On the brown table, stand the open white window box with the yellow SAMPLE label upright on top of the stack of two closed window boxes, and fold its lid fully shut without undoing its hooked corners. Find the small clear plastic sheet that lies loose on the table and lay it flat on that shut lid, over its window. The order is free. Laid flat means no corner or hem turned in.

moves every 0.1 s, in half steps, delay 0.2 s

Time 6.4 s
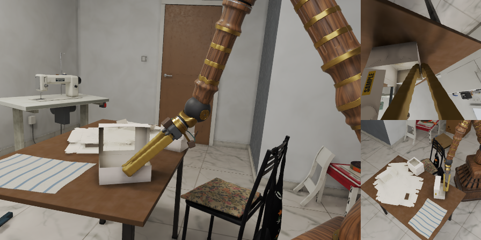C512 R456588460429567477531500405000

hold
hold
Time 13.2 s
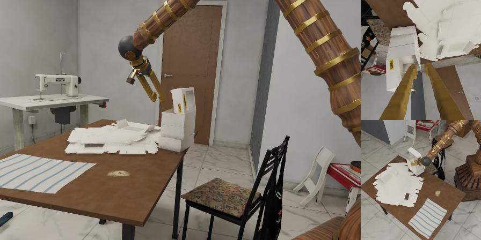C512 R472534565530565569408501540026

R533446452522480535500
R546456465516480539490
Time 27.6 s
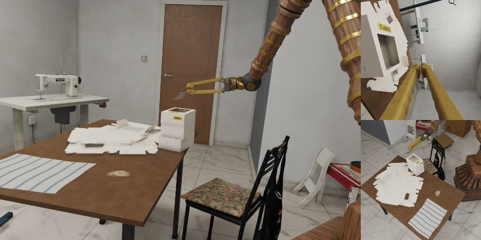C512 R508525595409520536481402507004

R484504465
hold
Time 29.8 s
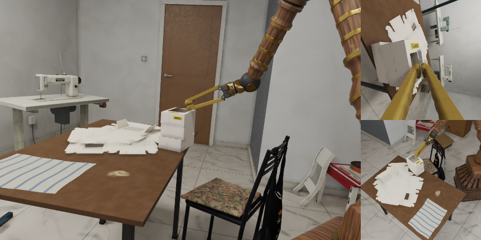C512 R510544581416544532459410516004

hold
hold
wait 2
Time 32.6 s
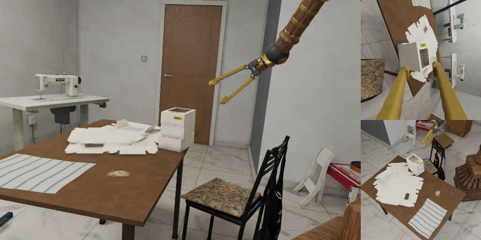C512 R543525568427562529443421522080

hold
hold
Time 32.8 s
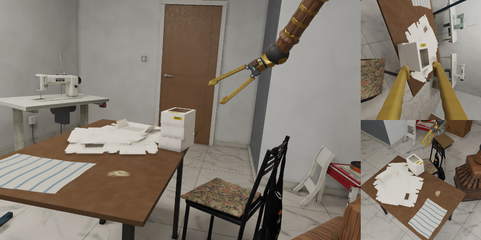C512 R543525568427562529443421522080

done
